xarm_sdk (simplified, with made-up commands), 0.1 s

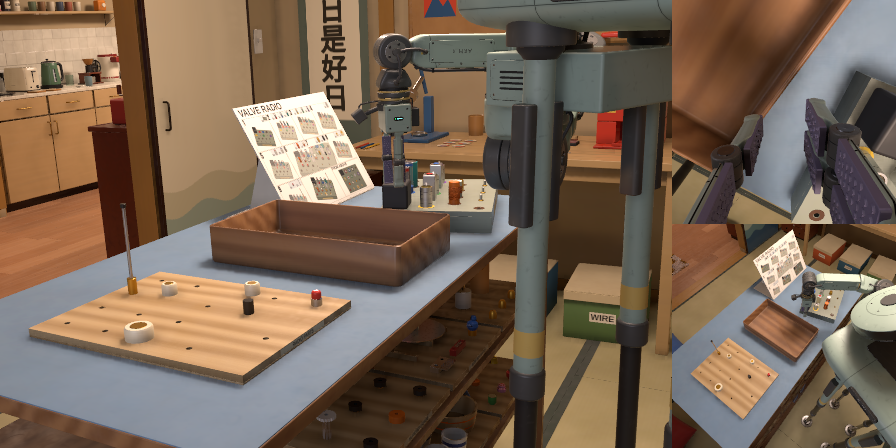R 561 -20 142, 0 -1 -100, 85 -52 1, 32. Base. Camera -558 1004 439, 77 -59 -25, -62 -78 -4
arm.set_servo_cartesian([560.6, -19.9, 141.8, 179.7, 0.6, 58.3])
arm.set_gripper_position(226)
base.move(0.0, 0.0, 0.0)

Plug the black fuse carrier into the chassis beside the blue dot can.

arm.set_servo_cartesian([542.6, 34.6, 137.3, 179.7, -0.1, 59.6])
base.move(0.0, -0.2, 0.0)
